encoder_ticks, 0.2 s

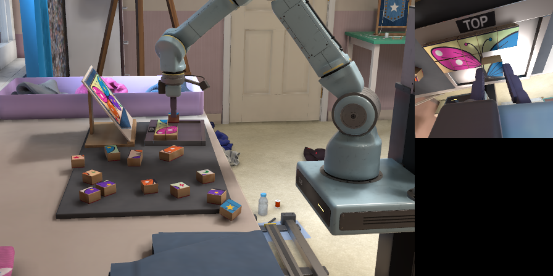R joints 29 31 7 99 -20 58 -30, 530 -207 79, 0 0 -100, -8 -100 0, 31. Torso joints 375. Camera 625 1346 482, -12 -95 -30, -99 12 1
2374,2405,2127,3180,1815,2707,1703,31,375

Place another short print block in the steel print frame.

2375,2410,2125,3181,1817,2701,1707,27,375
